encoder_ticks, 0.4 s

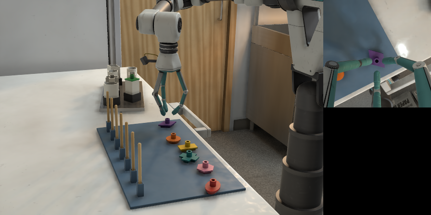R joints 80 62 -94 116 -100 81 28, 406 -230 925, 0 0 -100, -90 -44 0, 27, tips 0 -20 199, 17 10 200, -17 10 199. Torso joints 429. Base. Camera 903 1022 1425, -33 -88 -34, -94 35 0
2962,2759,983,3363,910,2968,2366,27,0,-20,199,17,10,200,-17,10,199,429,0,0,2048

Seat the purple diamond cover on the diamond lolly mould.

2948,2756,978,3354,897,2953,2363,27,0,-19,200,18,9,199,-17,10,199,429,0,0,2048
